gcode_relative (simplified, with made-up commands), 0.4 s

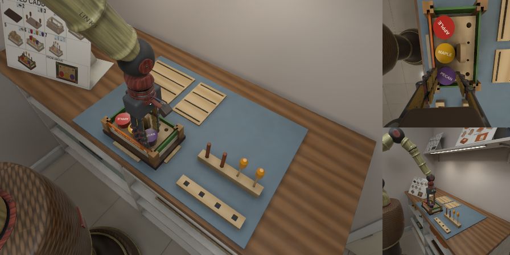R 470 103 102, -1 0 -100, 91 41 -1, 48. Base. Camera 358 -326 695, 32 52 -79, 87 -49 3

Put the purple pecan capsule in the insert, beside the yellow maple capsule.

G91 G1 X-0.8 Y0.5 Z-7.3 A0.0 B0.0 C0.0 S39.2
